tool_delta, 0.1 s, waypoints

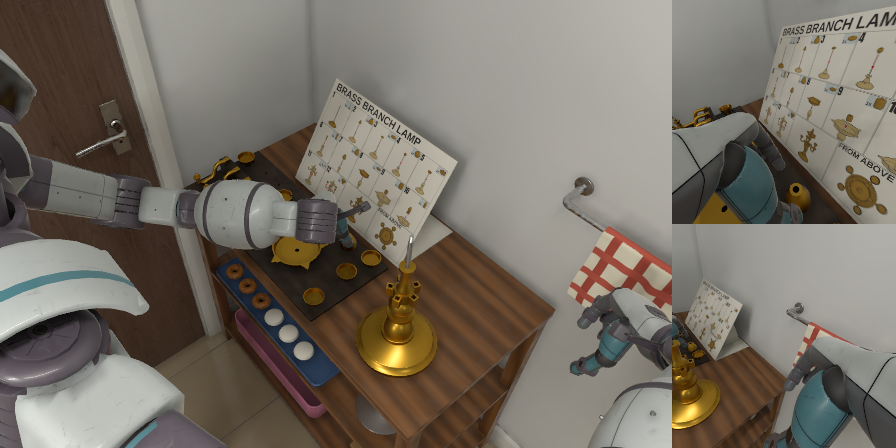R 390 792 474, -32 94 14, 39 -1 92, 43, tips 21 15 153, 22 101 155, 9 55 93. L 16 1037 929, 34 93 16, 36 3 -93, 33, tips 21 -21 153, 22 -95 155, 9 -54 93. Base. Camera 1117, 0 74 67, 100 0 0

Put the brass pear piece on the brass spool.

R500500500500500499501t501500500i500501500m500500500 L500501504500500500499t500499500i500500500m500500500 B501499500
